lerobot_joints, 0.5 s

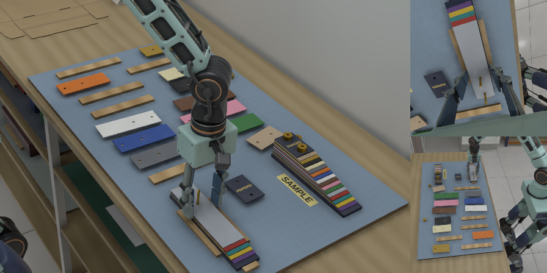R joints 48 45 3 96 -4 39 -133, 396 -375 52, 0 0 -100, -100 -1 0, 55. Torso joints 397. Base. Camera -142 -1113 894, 47 65 -60, 83 -55 5
{"j1.pos": 48.2, "j2.pos": 44.8, "j3.pos": 3.4, "j4.pos": 96.3, "j5.pos": -3.7, "j6.pos": 39.1, "j7.pos": -133.4, "grip.pos": 40, "t1.pos": 396.8, "forward.pos": 0.0, "left.pos": 0.0, "turn_left.pos": 0.0}

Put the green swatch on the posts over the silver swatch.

{"j1.pos": 48.3, "j2.pos": 42.9, "j3.pos": 3.6, "j4.pos": 96.6, "j5.pos": -3.7, "j6.pos": 40.7, "j7.pos": -133.4, "grip.pos": 40, "t1.pos": 396.9, "forward.pos": -0.1, "left.pos": -0.1, "turn_left.pos": 0.0}
